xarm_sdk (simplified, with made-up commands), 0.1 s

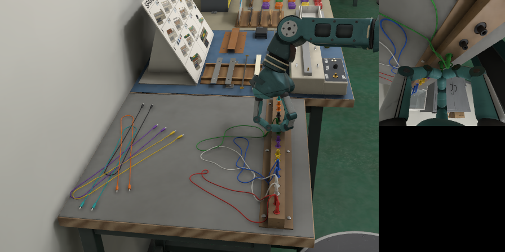R 309 15 43, -24 34 -91, -97 -11 21, 2, tips 0 -10 136, 9 5 136, -7 4 136. Base. Camera 349 978 677, 16 -83 -54, -99 -16 -6
arm.set_servo_cartesian([308.7, 15.4, 42.7, 167.0, 20.8, -88.0])
arm.set_gripper_position(14)
arm.move_thumb(0.0, -9.6, 136.2)
arm.move_index(8.9, 5.1, 136.4)
arm.move_middle(-7.5, 4.3, 135.9)
base.move(0.0, 0.0, 0.0)

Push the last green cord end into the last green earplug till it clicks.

arm.set_servo_cartesian([307.8, 15.4, 35.6, 167.3, 20.7, -87.9])
arm.set_gripper_position(0)
arm.move_thumb(0.0, -5.0, 133.1)
arm.move_index(-0.1, 4.1, 130.4)
arm.move_middle(-2.5, 2.3, 132.9)
